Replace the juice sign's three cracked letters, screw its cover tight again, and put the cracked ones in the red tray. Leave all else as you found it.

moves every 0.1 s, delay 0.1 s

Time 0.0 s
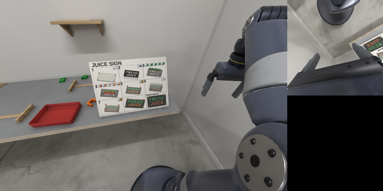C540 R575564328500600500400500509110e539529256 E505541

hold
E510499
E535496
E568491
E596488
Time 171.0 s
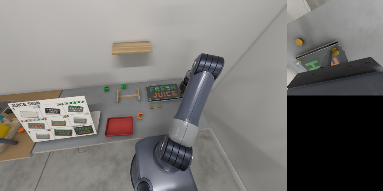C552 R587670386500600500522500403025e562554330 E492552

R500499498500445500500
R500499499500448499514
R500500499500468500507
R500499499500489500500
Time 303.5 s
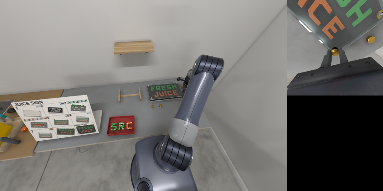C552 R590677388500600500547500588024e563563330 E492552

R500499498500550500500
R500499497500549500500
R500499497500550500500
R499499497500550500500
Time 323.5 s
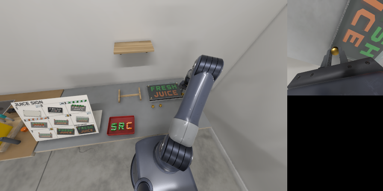C552 R590678388500600500445500583024e564564330 E492552

R498500498500555500500
R498500498500555500500
R498500498501555500500
R498500499501555500500
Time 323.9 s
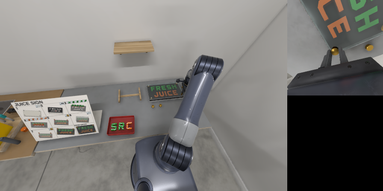C552 R590678388500600500525500597024e563564330 E492552

R498500499500555501500
R498500499501554501500
R498500499501555500500
R498500499500555500500
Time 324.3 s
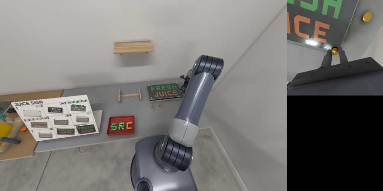C552 R590678388500600500589500546024e564564330 E492552

R498500499500555500500
R499500500500551500515
R499500500500532500507
R499500500500511500500
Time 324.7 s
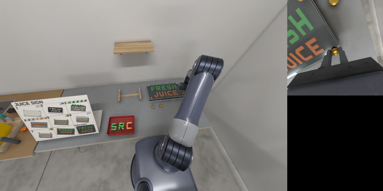C552 R590678388500600500598500480024e564564330 E492552

hold
hold
hold
R500499499501496500500
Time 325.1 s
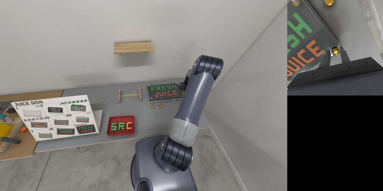C552 R590678388500600500598500478031e564564330 E492552

R500499499501477500500
R500499499500456500500
R500499499500446500500
R500499499500445500500
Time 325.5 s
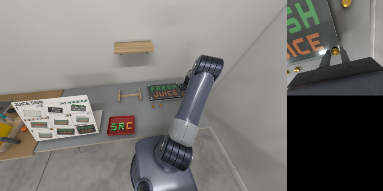C552 R590678388500600500595500532031e564564330 E492552

R500499499500445500500
R500499499500445500500
R499499499500445500500
R500499499500445499500
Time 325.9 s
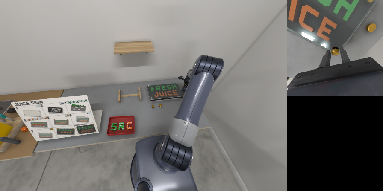C552 R590678388500600500539500592031e564564330 E492552

R500500499500445499500
R500500499500445500500
R499499499500445500500
R500499499500446500500
